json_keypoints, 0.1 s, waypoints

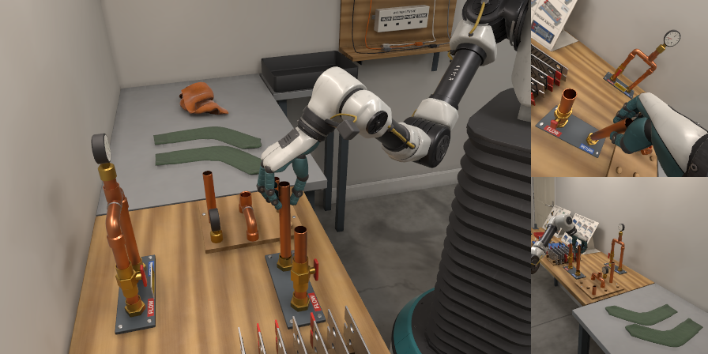R 619 -297 975, 3 2 -100, 81 -59 1, 15, tips 15 31 124, 21 61 126, 4 61 125, -13 54 122, -28 57 109. Base. Camera 1144 163 1447, -62 -60 -52, -68 74 -4
{"arm": {"points": [615.6, -299.4, 1094.7, 604.6, -287.0, 974.6, 632.6, -307.2, 974.9], "thumb": [15.2, 31.3, 124.2], "index": [21.1, 60.8, 125.6], "middle": [4.2, 60.9, 125.3], "ring": [-12.7, 54.4, 121.5], "little": [-27.7, 56.9, 109.2]}, "base": [0.0, 0.0, 0.000]}

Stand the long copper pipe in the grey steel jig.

{"arm": {"points": [615.5, -297.3, 1086.5, 610.3, -289.1, 966.5, 626.8, -301.0, 966.7], "thumb": [16.3, 41.8, 121.4], "index": [20.2, 54.5, 123.8], "middle": [3.8, 57.0, 123.6], "ring": [-12.7, 55.2, 121.6], "little": [-27.6, 56.9, 109.2]}, "base": [-0.2, -0.2, 0.001]}
